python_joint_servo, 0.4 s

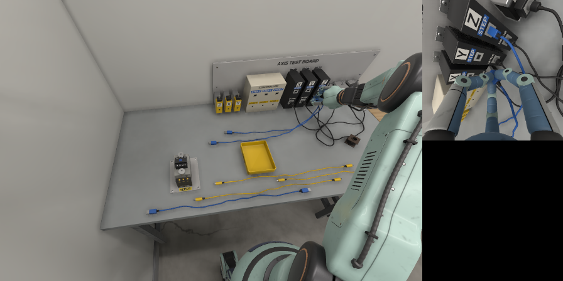R joints 41 46 82 82 32 76, 622 -389 984, 75 -1 -66, -66 4 -75, 6, tips 0 -6 144, 13 5 145, -13 5 145. Torso joints 299. Base. Head -8 54. Camera 43 199 1542, 58 -8 -81, -14 -99 0
arm.servo_j([0.711, 0.802, 1.424, 1.423, 0.561, 1.321])
arm.gripper.move(0.006)
arm.move_thumb(0.000, -0.006, 0.144)
arm.move_index(0.013, 0.005, 0.145)
arm.move_middle(-0.013, 0.005, 0.145)
torso.move(0.299)
base.move(0.000, 0.000, 0.000)
head.move(-0.140, 0.940)

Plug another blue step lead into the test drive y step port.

arm.servo_j([0.691, 0.874, 1.307, 1.401, 0.576, 1.344])
arm.gripper.move(0.000)
arm.move_thumb(0.000, -0.003, 0.143)
arm.move_index(-0.010, 0.000, 0.132)
arm.move_middle(0.009, 0.000, 0.132)
